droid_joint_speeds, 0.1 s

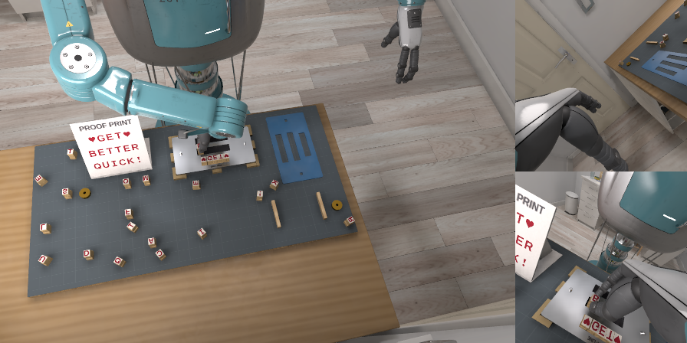R joints 83 1 -100 71 101 -95 -100, 396 -30 60, 18 -27 -95, -98 4 -20, 3, tips 15 34 124, 16 58 125, 7 44 63. L joints -23 40 56 131 65 -87 -4, 311 482 171, 0 0 -100, -100 0 0, 96, tips 15 12 123, 21 -106 124, 4 -106 125. Torso joints 295. Base. Camera 868 -30 876, -41 14 -90, 22 97 5

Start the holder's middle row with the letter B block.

[-0.04, -0.02, 0.03, -0.13, 0.08, -0.08, -0.13, 1.00, 0.000, 0.000, 0.000, 0.000, 0.000, 0.000, 0.000, 0.000, 0.000, 0.00, 0.00, 0.00, 0.01, 0.00, 0.00, 0.00, 0.00, 0.000, 0.000, 0.000, 0.000, 0.000, 0.000, 0.000, 0.000, 0.000, 0.000, 0.000, 0.000, 0.00]
